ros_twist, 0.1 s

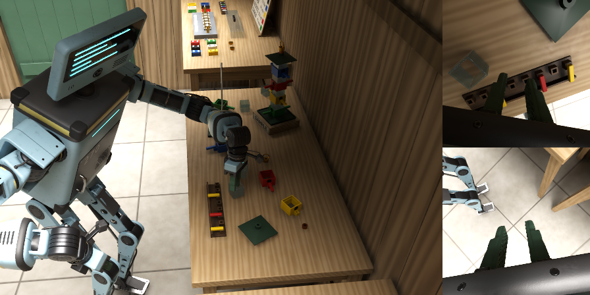R 351 -394 975, 5 44 -90, 99 -14 -1, 27. L 574 136 876, 0 -16 -99, -12 -98 16, 27. Base. Camera 928 -985 1968, -27 74 -61, 94 33 -1

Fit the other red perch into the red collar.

right_twist: {linear: {x: 0.000, y: 0.000, z: 0.000}, angular: {x: 0.00, y: 0.00, z: 0.00}}
right_gripper: {position: 0.027}
left_twist: {linear: {x: -0.122, y: -0.177, z: -0.031}, angular: {x: 0.30, y: 0.10, z: 1.15}}
left_gripper: {position: 0.027}
cmd_vel: {linear: {x: 0.000, y: 0.000}, angular: {z: 0.00}}
